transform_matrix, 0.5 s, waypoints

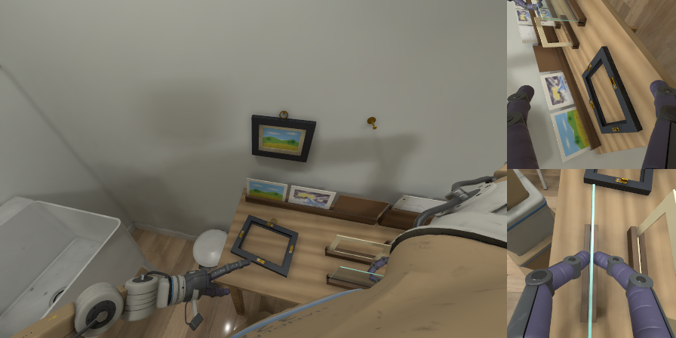R 52 -447 131, 47 48 -74, 72 -70 1, 0, tips 0 -9 147, 0 8 148. L 256 -90 147, -18 -85 -49, 1 50 -87, 126, tips 0 75 146, 0 -74 147. Base. Head -31 43. Camera 83 -46 741, 62 -38 -69, -52 -85 0
right matrix: 0.514 0.716 0.472 0.052 0.534 -0.698 0.477 -0.447 0.671 0.007 -0.741 0.131; gripper: 0.000; thumb: 0.000 -0.009 0.147; index: 0.000 0.008 0.148
left matrix: -0.984 0.007 -0.178 0.256 0.158 0.500 -0.851 -0.090 0.084 -0.866 -0.493 0.147; gripper: 0.126; thumb: 0.000 0.075 0.146; index: 0.000 -0.074 0.147
base: 0.000 0.000 0.000
head: -0.549 0.759

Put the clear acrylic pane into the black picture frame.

right matrix: 0.514 0.714 0.475 0.062 0.536 -0.700 0.472 -0.441 0.669 0.012 -0.743 0.182; thumb: 0.000 0.012 0.135; index: 0.000 -0.023 0.128
left matrix: -0.984 0.007 -0.178 0.256 0.158 0.500 -0.852 -0.090 0.083 -0.866 -0.493 0.147
head: -0.547 0.760
